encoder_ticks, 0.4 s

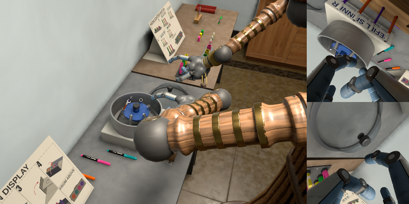R joints 107 81 -140 126 -8 -47 95, 457 -582 954, 65 -29 -70, 64 -29 71, 47, tips 0 31 134, 34 0 179, 0 97 179, -34 0 179. L joints 3 71 -121 117 11 -87 104, 504 -197 998, 68 -28 -67, -58 35 -74, 47, tips 0 -31 133, 17 0 179, 0 -97 179, -17 0 178. Torso joints 517. Base. Camera 454 676 1829, 9 -75 -65, -99 -14 2
3265,2973,455,3478,1956,1513,3132,47,0,31,134,34,0,179,0,97,179,-34,0,179,2085,2853,672,3380,2172,1056,3229,47,0,-31,133,17,0,179,0,-97,179,-17,0,178,517,0,0,2048

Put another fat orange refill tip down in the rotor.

3264,2974,456,3478,1957,1513,3132,47,0,31,134,34,0,179,0,97,178,-34,0,179,2121,2813,620,3423,2125,1067,3273,47,0,-31,133,17,0,179,0,-97,179,-18,0,178,516,0,0,2048
